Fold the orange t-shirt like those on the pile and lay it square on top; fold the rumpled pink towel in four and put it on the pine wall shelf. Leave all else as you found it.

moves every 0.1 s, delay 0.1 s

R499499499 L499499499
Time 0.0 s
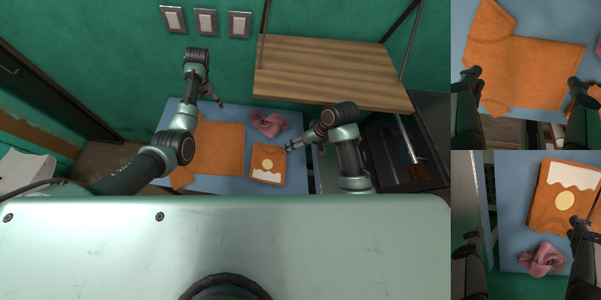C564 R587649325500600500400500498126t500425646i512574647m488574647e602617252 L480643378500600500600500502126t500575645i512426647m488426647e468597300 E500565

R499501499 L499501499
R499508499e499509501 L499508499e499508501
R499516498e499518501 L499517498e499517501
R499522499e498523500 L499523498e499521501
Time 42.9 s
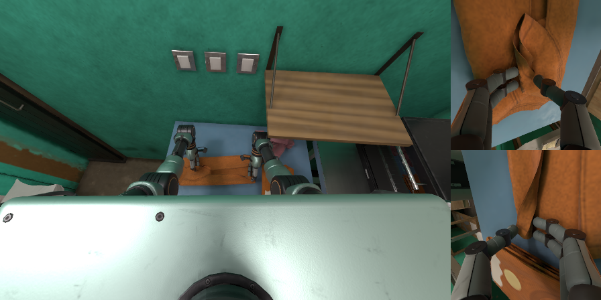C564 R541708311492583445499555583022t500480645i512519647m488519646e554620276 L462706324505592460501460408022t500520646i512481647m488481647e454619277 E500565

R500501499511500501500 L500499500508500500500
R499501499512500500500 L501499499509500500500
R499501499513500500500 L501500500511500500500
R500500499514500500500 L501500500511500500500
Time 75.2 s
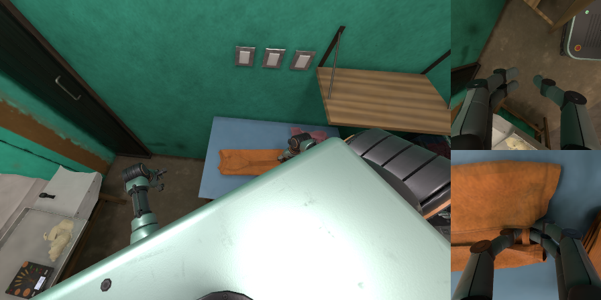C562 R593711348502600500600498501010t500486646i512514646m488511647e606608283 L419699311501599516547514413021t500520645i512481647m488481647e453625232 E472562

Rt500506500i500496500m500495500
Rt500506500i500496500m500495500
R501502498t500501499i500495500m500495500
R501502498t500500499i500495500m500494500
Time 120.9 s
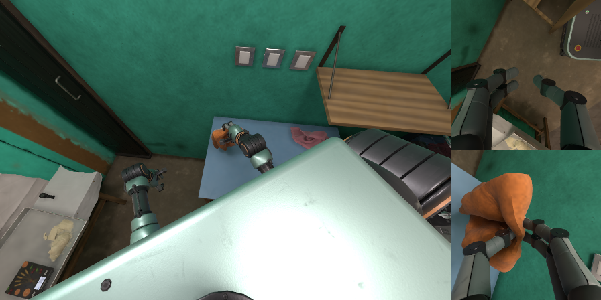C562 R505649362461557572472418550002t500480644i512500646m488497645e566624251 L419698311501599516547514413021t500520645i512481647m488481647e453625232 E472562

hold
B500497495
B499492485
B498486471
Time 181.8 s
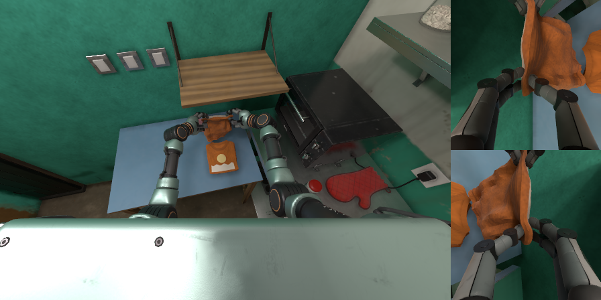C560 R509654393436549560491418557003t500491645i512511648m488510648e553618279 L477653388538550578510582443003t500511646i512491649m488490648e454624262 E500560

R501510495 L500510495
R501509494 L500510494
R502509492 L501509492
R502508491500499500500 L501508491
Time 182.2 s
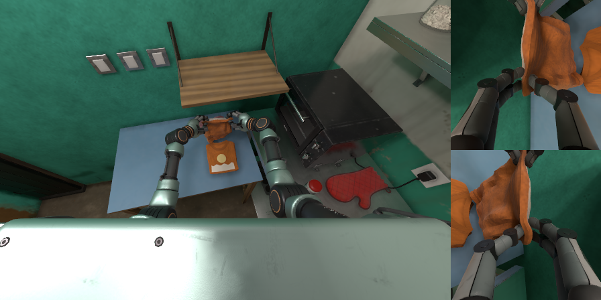C560 R509658392437549560491418557003t500491645i512511648m488510648e553618278 L477658386538549578510582444003t500511646i512491649m488490648e454625261 E500560

R502507488499499500500 L501507488499500500500
R502506485 L502506485
R503506481499499500500 L503506481499501499500
R503505479498499500500 L503505479499501499500
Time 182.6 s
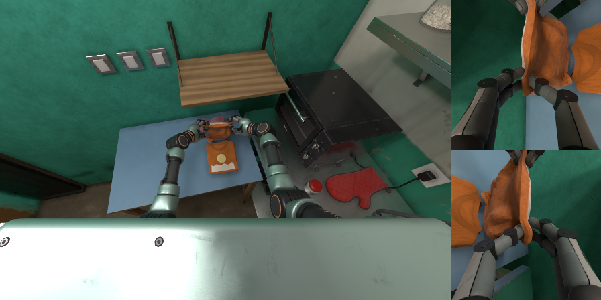C560 R510662387436550559490419558003t500491645i512511648m488510648e553620274 L478662382538550578510581443003t500511646i512491649m488490648e455626256 E500560

R504506479 L502506479499501499500
R503507480499500501500 L503508480498501500500
R504509480498500501500 L503510481498501500500
R504511480498499500500 L503511481498501499500
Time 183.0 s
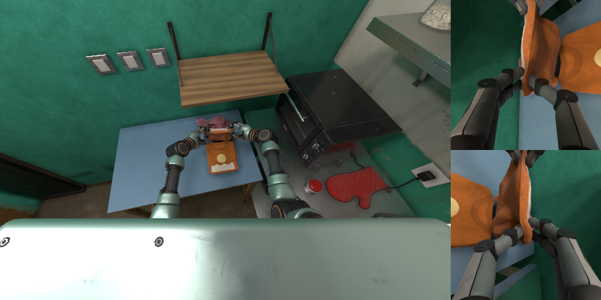C560 R512665379436551557490420560003t500491645i512511648m488510648e554623267 L479665374540552576510580441003t500511646i512491649m488490648e456627250 E500560

R503512481498499499500 L503512481
R503512481 L503513481499500499500
R504513481498500500500 L503513480498500499500
R504513481498500500500 L502513481498501500500
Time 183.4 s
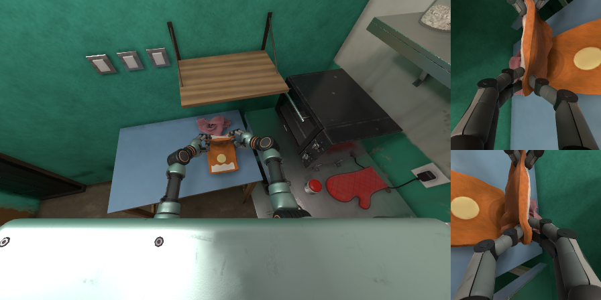C560 R513671371436553555489422562003t500491645i512511648m488510648e555625260 L481671365541553574511578439003t500511646i512491649m488490648e457627243 E500560

R503513481498500500500 L502513481498501500500
R503513482498500500500 L502514481498501499500
R503513482498500499500 L503513482498501499500
R503514482498500499500 L502513483498501499500
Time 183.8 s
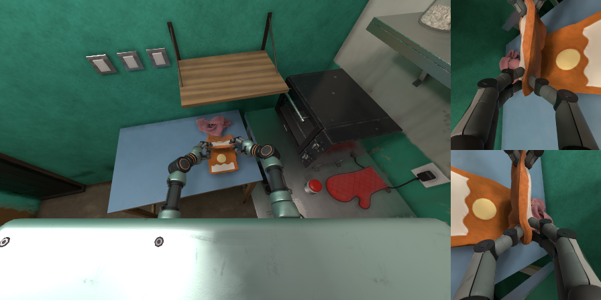C560 R514677363436555554490424564003t500490645i512511648m488510648e555626254 L482677358542555572511576436003t500511646i512491649m488490648e457627238 E500560

R503513484498500500500 L502513484498500499500
R503513485498500500500 L501514485498500499500
R502513486498500499500 L502513486498501499500
R502514487498500499500 L502514487498501500500
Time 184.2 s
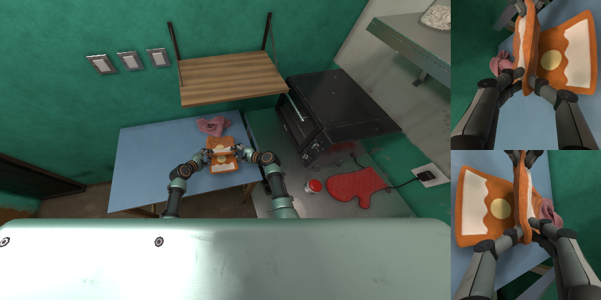C560 R516683357436557552489426567003t500490645i512511648m488510648e556627250 L483683351543557570512574433003t500511646i512491649m488490648e457627234 E500560

R502513488 L501514488
R502513489499500500500 L501512489499500500500
R502512490499501499500 L501512491
R502512491499501499500 L501512491499500500500
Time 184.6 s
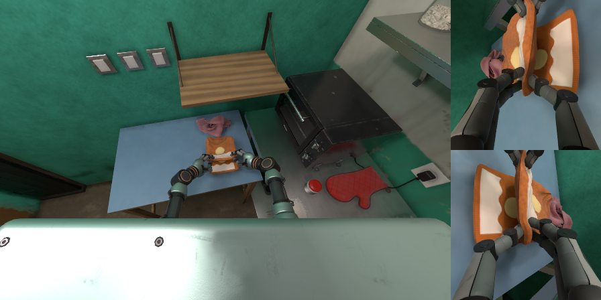C560 R516690352437558551489428568003t500490645i512511648m488510647e557627247 L484690346544558569511572432003t500511646i512491649m488490648e457627232 E500560

R501509493 L501510492499500500500
R501508494499500499500 L501509493499500500500
R501508494 L501508494499500499500
R501507494 L500507494
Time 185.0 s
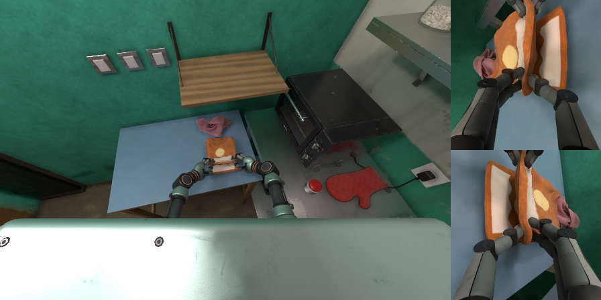C560 R517695349438560551488429570003t500490645i512511648m488510647e557627246 L485695343544559568511571431003t500511646i512491649m488490648e457627232 E500560

R501506495499501500500 L500506495
R501506495 L500506495499500500500
R501506495 L500505495
R501505496500500499500 L500505496
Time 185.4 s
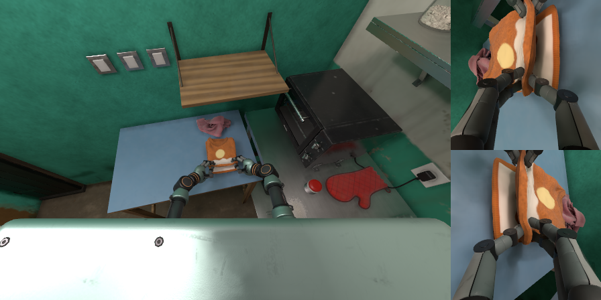C560 R517698347439561550489430571003t500490645i512510648m488510647e557628246 L485698341544559567512570430003t500511646i512491649m488490648e457627231 E500560

R501504496 L500505496
R501504497 L500504497
R501502498
hold
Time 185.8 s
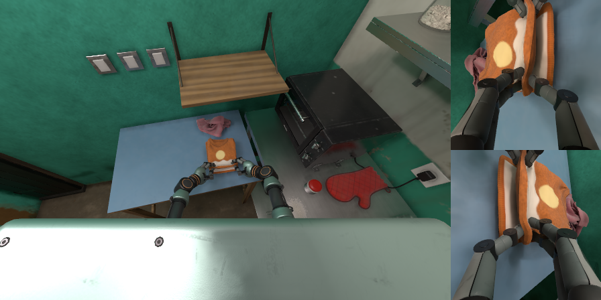C560 R518700345439561550488430571003t500490645i512510648m488510648e557628245 L485701340544560567512570430003t500511646i512491649m488490648e457627232 E500560

hold
hold
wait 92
R500499499499500500500i500479490 L500499499499500500500t500474486i500523488
Rt500515492i500487493m500487493 L500498499t500483491i500515492m500514493
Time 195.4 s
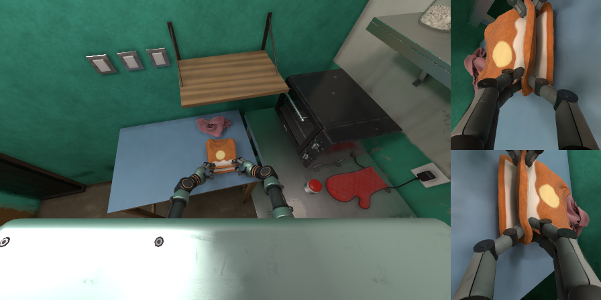C560 R518701345439562550488430571003t500490645i512510648m488510647e557628245 L485701340544560567512570429003t500511646i512491649m488490648e457627232 E500560

R500498499t500500498i500499497m500500497 L500497499t500498497i500500496m500500497
R501498498t500491500i500507499m500508499 L500498497t500508499i500492498m500492499
R501498496t500489500i500508499m500509499 L501499496t500509500i500491498m500491499
R501499494t500490501i500508500m500508501 L501499494t500509500i500491499m500491500
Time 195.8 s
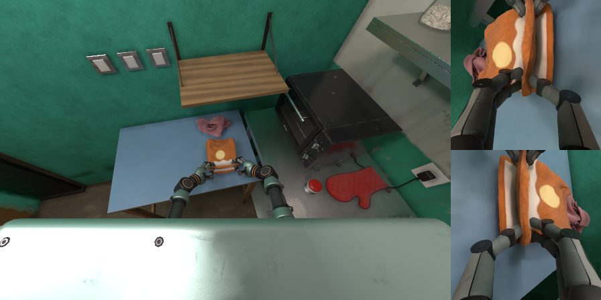C560 R518700345439562550488431571011t500486645i512514646m488514646e557628245 L485700340544560566512569429010t500515645i512487647m488487646e457627231 E500560

R501500491i500504500 L501499492500501499500i500495500m500495500
R501500489t500499500i500501500m500501500 L501500489t500501500i500498500m500499500
R502500487498500499500 L502500487498501499500
R502500485496500499500t500505499i500496499m500496499 L503500485496501498500i500501500
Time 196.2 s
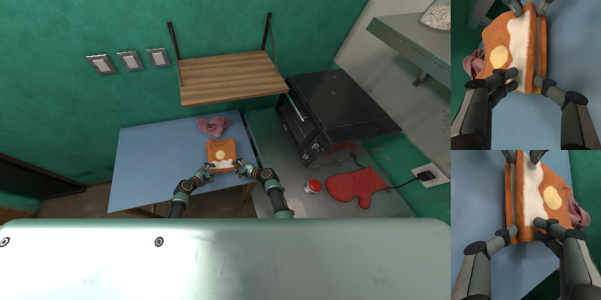C560 R518700341440562550488431572024t500479645i512519646m488520647e557628242 L486700336545560566512569428023t500521645i512481646m488481646e457626229 E500560

R501499485492500499500t500509497i500493498m500493498 L502500485492501497500t500499500
R501500484488500498500t500501500i500499500m500499500 L502500485488501497500
R502499486486500498500t500498501i500502501m500502501 L502499486486500498500
R502497488486500498500 L501498487486500498500
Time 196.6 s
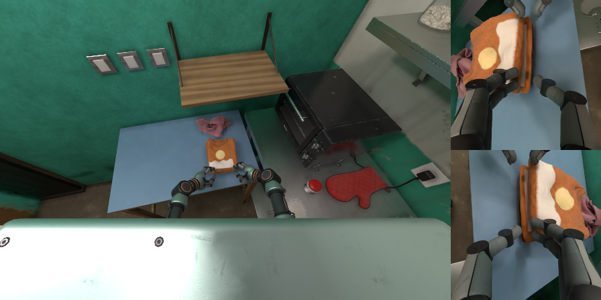C560 R519701335441570540486442580015t500484644i512515646m488516646e557628239 L487701330549567556513558419021t500520645i512481646m488481646e457626226 E500560

R502497493491500498500 L501498492490500499500
R501499497496500499500 L500498497
hold
R500499499
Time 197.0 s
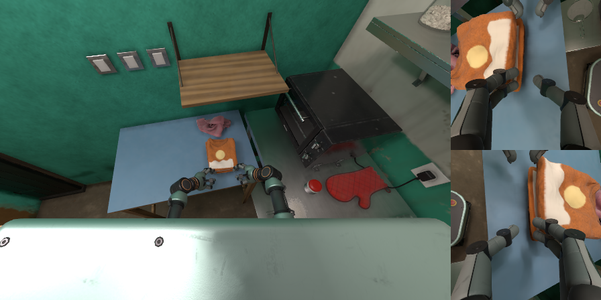C560 R520701332443576532485452587021t500481645i512518647m488519647e556627239 L487700327549572548514548413021t500520645i512482646m488481646e458626226 E500560

R500498499 L500498499
R500492499500500501500 L500492500500500499500
R500485500499500501500 L500485501499500498500
R500482502 L499481502499501498500
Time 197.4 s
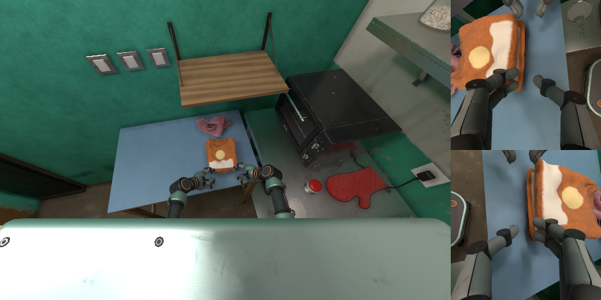C560 R520698332442575532486452587021t500481645i512518647m488519647e556627239 L487698327550572548515547413021t500520645i512482646m488481646e458626226 E500560

R499482504499499501500 L498481504
R499484506 L498484506499500499500
R499485508499499501500 L498486509
R498487513498500501500 L498487515499500501500
